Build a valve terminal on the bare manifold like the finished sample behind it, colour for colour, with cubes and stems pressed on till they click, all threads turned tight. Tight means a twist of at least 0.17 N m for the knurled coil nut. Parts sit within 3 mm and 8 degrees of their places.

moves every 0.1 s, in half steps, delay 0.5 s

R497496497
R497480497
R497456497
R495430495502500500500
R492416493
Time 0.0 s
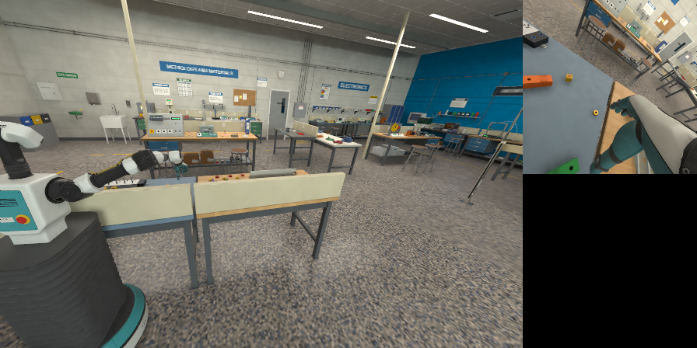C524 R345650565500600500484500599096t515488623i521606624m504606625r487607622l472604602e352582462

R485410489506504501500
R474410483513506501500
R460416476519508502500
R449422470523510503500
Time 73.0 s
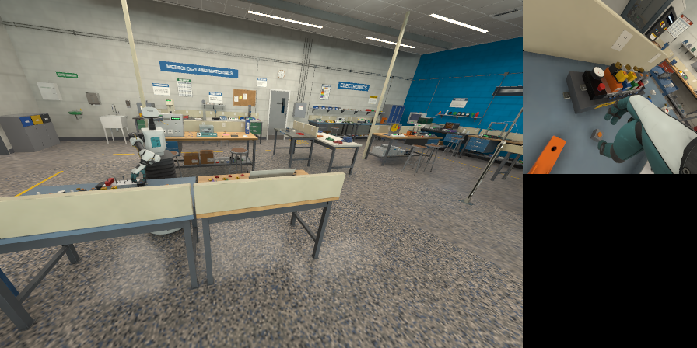C524 R258670571497600501447499415038t515520624i524573625m506573625r490540566l479539559e228649654

R529518510500432500500
R529520510500432498500
R529520512500432498500
R529518512500432498500
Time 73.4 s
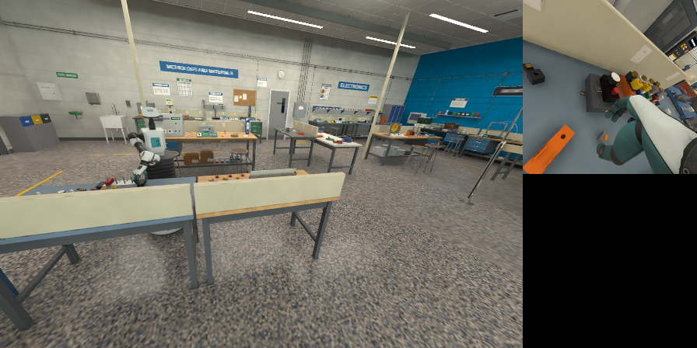C524 R262674572498600500477500403049t515515624i524579625m506580625r490540566l479539559e227656657

R529518510500432500500
R529520510500432500500
R529518510502434500500
R527516511502440498500
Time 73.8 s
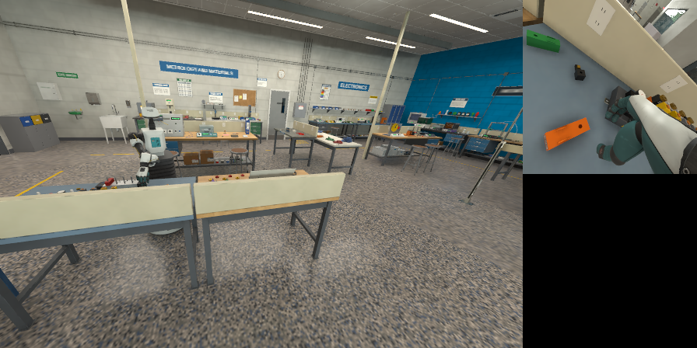C524 R268678574498600500525500403050t515515624i524579625m506580625r490540566l479539559e224662659

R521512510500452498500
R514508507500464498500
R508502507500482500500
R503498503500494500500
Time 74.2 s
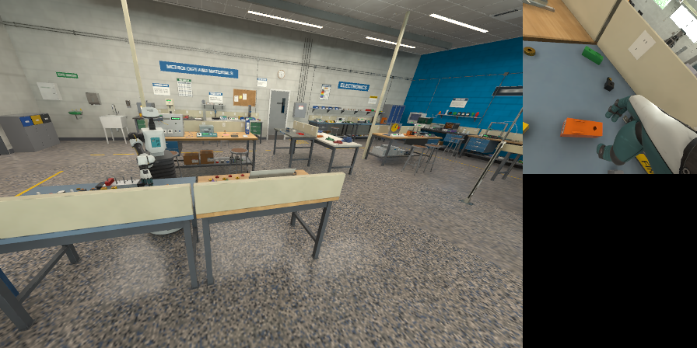C524 R274683576499600499568500426050t515515624i524579625m506580625r490540566l479539559e220663657

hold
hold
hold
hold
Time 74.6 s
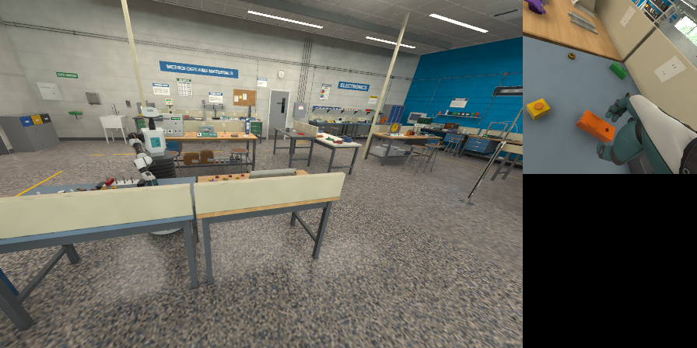C524 R279686577499600499588500453050t515515624i524579625m506580625r490540566l479539559e219660652

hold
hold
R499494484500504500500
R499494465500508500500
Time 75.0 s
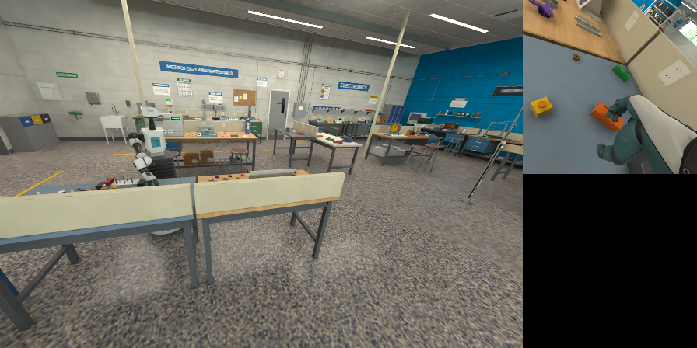C524 R279687578500600499591500458050t515515624i524579625m506580625r490540566l479539559e219660652

R498494462502510500500
R500496469502508500500
R501496484
R499496496
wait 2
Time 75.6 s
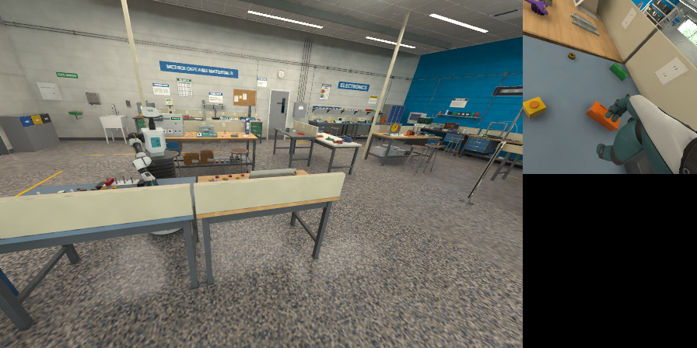C524 R279686574500600500589500455050t515515624i524579625m506580625r490540566l479539559e219657650

hold
B503500501
B511500504
B519499507
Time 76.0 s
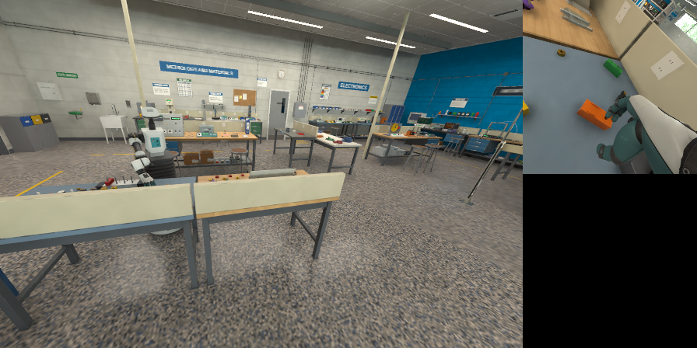C524 R279686569500600501588500452050t515515624i524579625m506580625r490540566l479539559e219652647

B523499508
B520499506
hold
hold
hold
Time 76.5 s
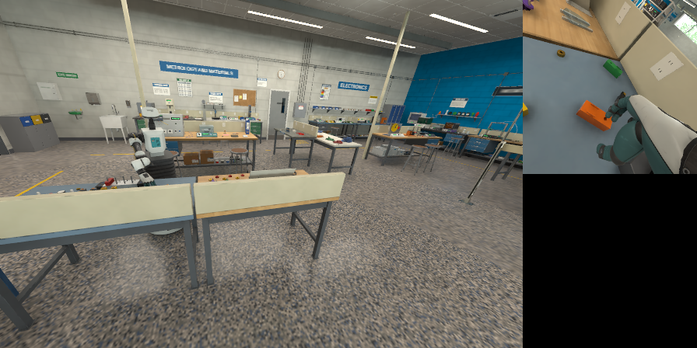C524 R280686569500600500588500452050t515515624i524579625m506580625r490540566l479539559e220652645

hold
hold
hold
hold
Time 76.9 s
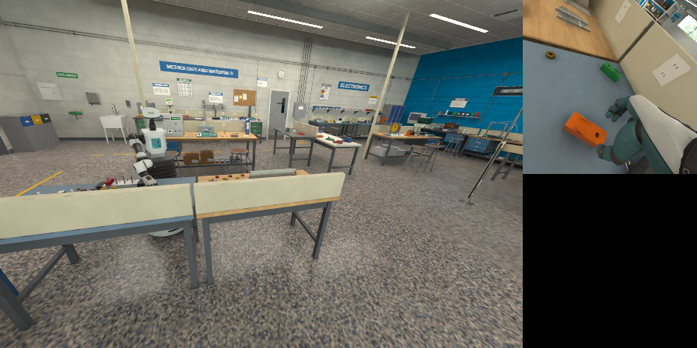C524 R289688562499600501589501454050t515515624i524579625m506580625r490540566l479539559e226652639

hold
hold
hold
hold
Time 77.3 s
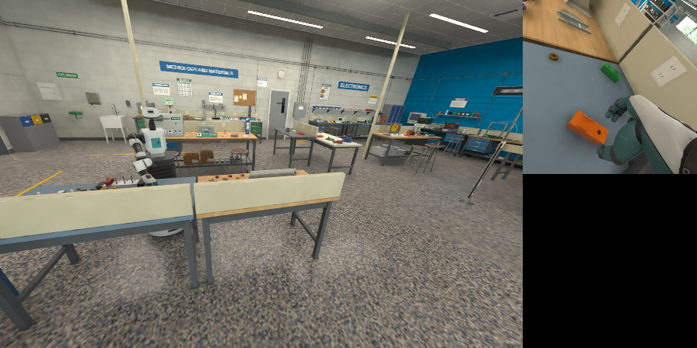C524 R287686564500600500589500454050t515515624i524579625m506580625r490540566l479539559e226653640

hold
hold
hold
hold
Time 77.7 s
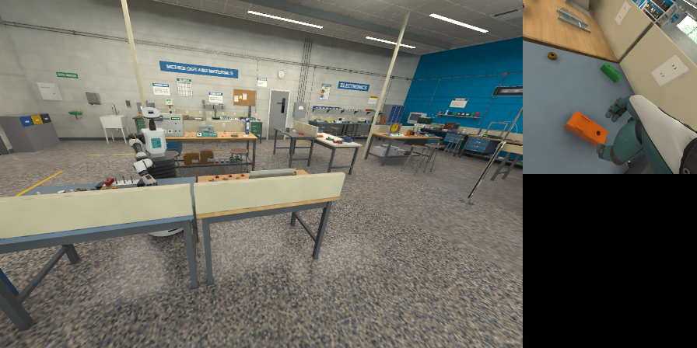C524 R288687563500600501589500454050t515515624i524579625m506580625r490540566l479539559e226653639

hold
R499496504
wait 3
R501520504
R503544503498500500500
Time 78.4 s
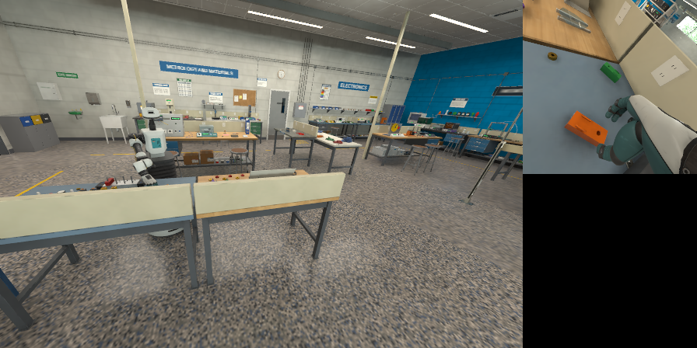C524 R288686563500600501589500454050t515515624i524579625m506580625r490540566l479539559e226653639

R503554505
R501542504
R499526504
hold
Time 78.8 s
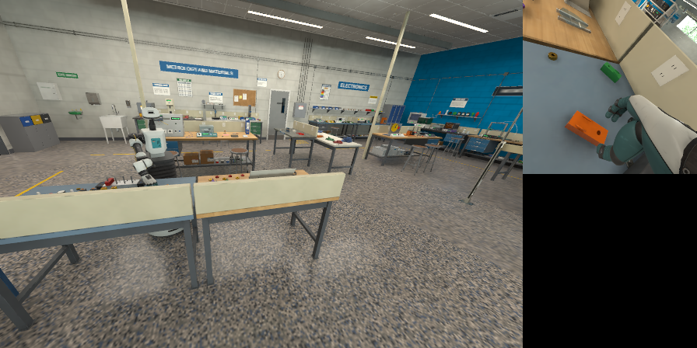C524 R288687563500600500589500454050t515515624i524579625m506580625r490540566l479539559e226653639

R500496502
hold
hold
Rt500506500i500495500m500495500
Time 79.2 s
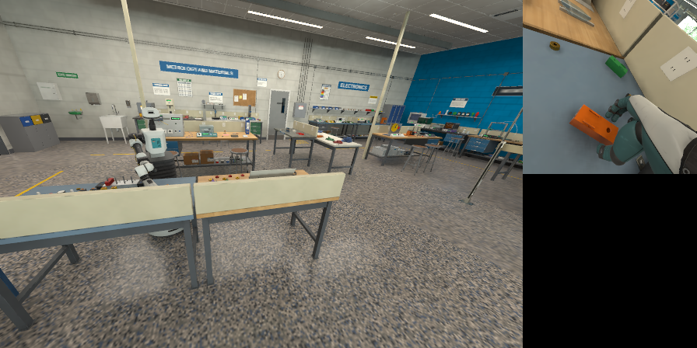C524 R288697564500600500589500454050t515515624i524579625m506580625r490540566l479539559e225655641

hold
Rt500505500i500495500m500495500
Rt500504500i500495500m500495500
Rt500503500i500495500m500495500
Rt500503500i500495500m500495500
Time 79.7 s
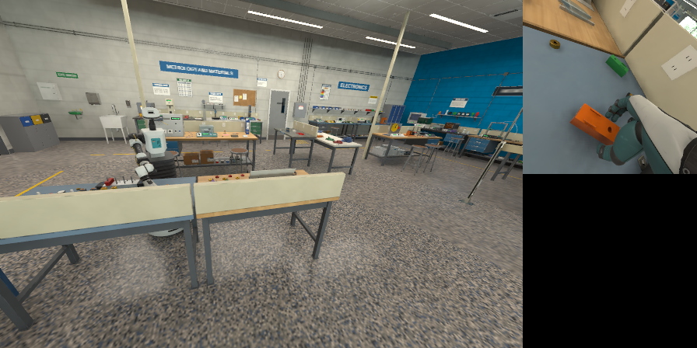C524 R288698564500600500589500454050t515515624i524579625m506580625r490540566l479539559e225655641

Rt500503500i500495500m500495500
Rt500504500i500495500m500495500
Rt500499500i500501500m500498500
Rt501511498i499495499m500496499r500500499l500500499
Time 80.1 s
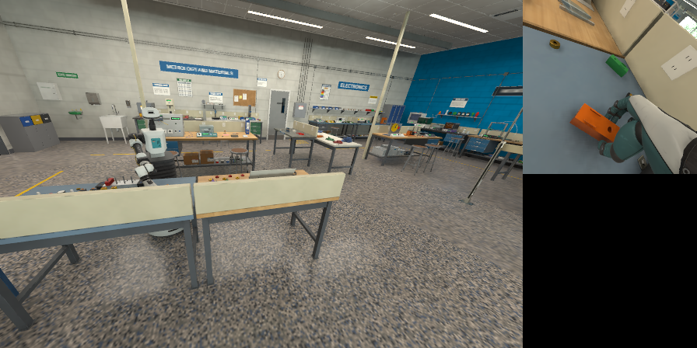C524 R288698564500600500589500454037t515521624i524572625m506573625r490540566l479539559e225655641

Rt502523493i498490497m500491496r500500497l500500497
Rt503532489i498485495m499487494
Rt503530489m499486494r500500497l501500497
Rt503530489i498484495m499485494r500500497
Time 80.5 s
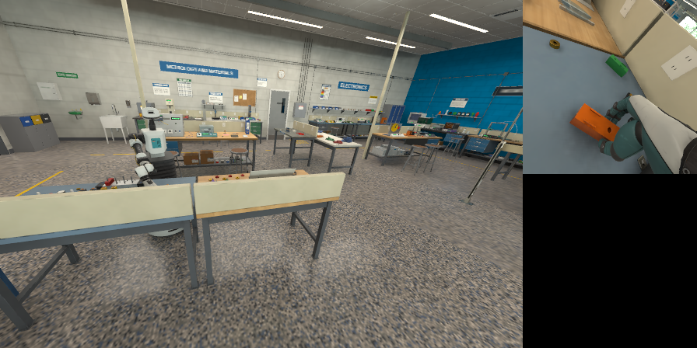C524 R288698564500600500589500454029t515523625i524567626m506567626r490540566l479539559e225655641

Rl501501498
Rr500500497l500500498
hold
R499492504t502530489r500501497l500500498
R497472505500498500500
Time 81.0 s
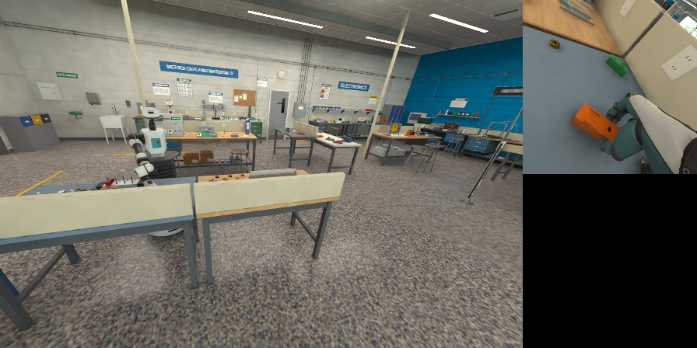C524 R288698564500600500589500454026t515525624i524567625m506567625r490540563l479539557e225655641

R490448508500496500500
R468434521500488498500r499501499l500501499
R443438539500480500500
R425446549500474500500
